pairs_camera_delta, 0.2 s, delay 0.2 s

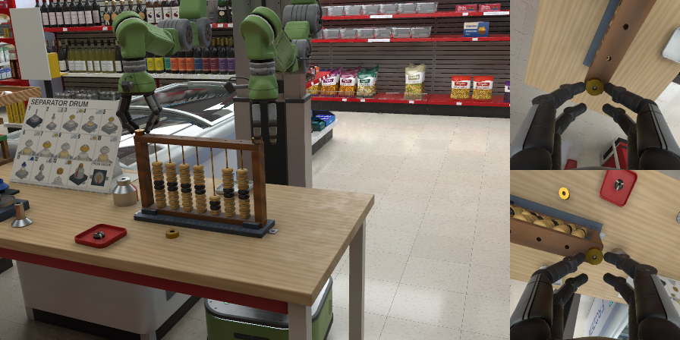R -304 -115 1463, 5 95 31, -99 1 11, 26, tips 19 -21 147, 18 21 147, -18 21 147, -18 -19 147. L 24 -81 1311, 4 95 31, -1 -31 95, 25, tips 18 20 146, 18 -21 146, -18 -21 146, -18 20 146. Base. Camera 1372, -5 -95 -31

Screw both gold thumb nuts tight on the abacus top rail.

R: position x=+8 y=+1 z=-3 rotation rx=+1.4 ry=+27.0 rz=+8.7 grip=-3 thumb thumb_x=+0 thumb_y=+2 thumb_z=+0 index index_x=+0 index_y=-4 index_z=-1 middle middle_x=+0 middle_y=-7 middle_z=-1 ring ring_x=+0 ring_y=+6 ring_z=-1 | L: position x=-3 y=+3 z=-9 rotation rx=+1.4 ry=+27.1 rz=+8.6 grip=-20 thumb thumb_x=+0 thumb_y=-15 thumb_z=-6 index index_x=+0 index_y=+23 index_z=-9 middle middle_x=+0 middle_y=+23 middle_z=-9 ring ring_x=+0 ring_y=-22 ring_z=-9 | base forward=+0 left=+0 turn_left=+0.0
